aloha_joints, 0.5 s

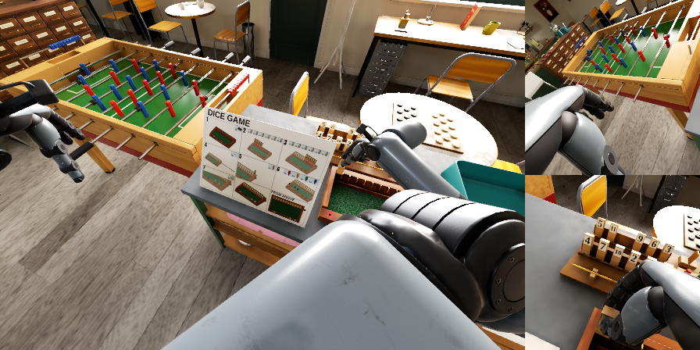R joints -47 40 34 130 48 -67 61, 307 -531 104, 17 39 -90, 51 -82 -26, 9, tips 17 34 123, 25 60 124, 6 60 124, -14 43 56. L joints 60 65 -39 134 61 -97 72, 517 123 354, 0 0 -100, -100 0 0, 96, tips 17 13 122, 29 -106 123, 6 -107 125, -18 -107 121. Torso joints 719. Base. Head -34 54. Camera 111 -42 624, 49 -33 -81, -56 -83 0
[1.052, 1.132, -0.680, 2.337, 1.072, -1.701, 1.261, 1.00, 0.017, 0.013, 0.122, 0.029, -0.106, 0.123, 0.006, -0.107, 0.125, -0.018, -0.107, 0.121, -0.829, 0.698, 0.592, 2.270, 0.843, -1.176, 1.071, 0.09, 0.017, 0.034, 0.123, 0.025, 0.060, 0.124, 0.006, 0.060, 0.124, -0.014, 0.043, 0.056, 0.719, 0.000, 0.000, 0.000, -0.594, 0.943]

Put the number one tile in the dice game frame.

[1.052, 1.133, -0.679, 2.338, 1.072, -1.701, 1.262, 1.00, 0.017, 0.013, 0.122, 0.029, -0.106, 0.123, 0.006, -0.107, 0.125, -0.018, -0.107, 0.121, -0.833, 0.690, 0.588, 2.268, 0.839, -1.168, 1.065, 0.00, 0.019, 0.050, 0.117, 0.024, 0.052, 0.121, 0.006, 0.052, 0.121, -0.013, 0.043, 0.056, 0.719, 0.000, 0.000, 0.000, -0.593, 0.942]
